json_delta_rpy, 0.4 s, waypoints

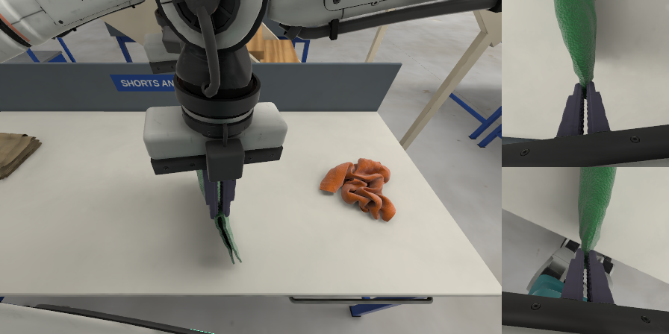R 297 84 1084, -3 11 -99, 40 -91 -11, 6. L 535 192 1083, 10 5 -99, -41 91 0, 6. Base. Head 9 49. Camera 147 12 1361, 65 10 -75, 15 -99 0

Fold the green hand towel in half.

{"right": {"position": {"x": -18.6, "y": 39.1, "z": -3.6}, "rotation": {"roll": 3.0, "pitch": 1.6, "yaw": -8.8}, "grip": 0.05}, "left": {"position": {"x": -2.1, "y": 2.2, "z": -3.2}, "rotation": {"roll": 0.2, "pitch": -1.0, "yaw": -9.1}, "grip": 0.06}, "base": {"forward": -0.1, "left": 0.0, "turn_left": 0.0}}
